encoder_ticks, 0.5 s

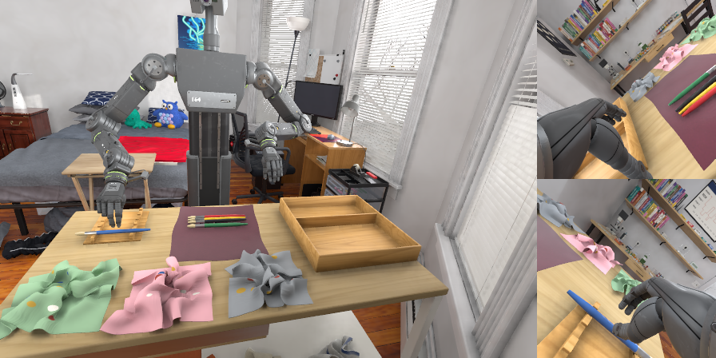R joints -1 44 -24 102 3 -37 46, 507 -295 55, 30 0 -95, 95 0 30, 21, tips 13 23 105, 20 56 106, 6 56 106, -8 34 55, -18 33 50. L joints -18 48 -29 141 -15 -65 59, 360 196 128, 26 0 -97, -97 0 -26, 81, tips 13 10 103, 18 -89 104, 3 -90 105, -11 -90 102, -24 -88 86. Torso joints 822. Base. Camera 1273 -71 499, -89 26 -37, 25 96 8
2042,2548,1780,3213,2083,1632,2570,21,13,23,105,20,56,106,6,56,106,-8,34,55,-18,33,50,1841,2595,1721,3649,1879,1308,2724,81,13,10,103,18,-89,104,3,-90,105,-11,-90,102,-24,-88,86,822,0,0,2048

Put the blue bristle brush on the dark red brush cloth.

2038,2530,1778,3150,2067,1688,2567,20,13,23,105,20,55,106,6,56,106,-8,34,55,-18,33,49,1841,2595,1721,3649,1878,1308,2724,81,13,10,103,18,-89,104,3,-90,105,-11,-90,102,-24,-88,86,822,0,0,2048
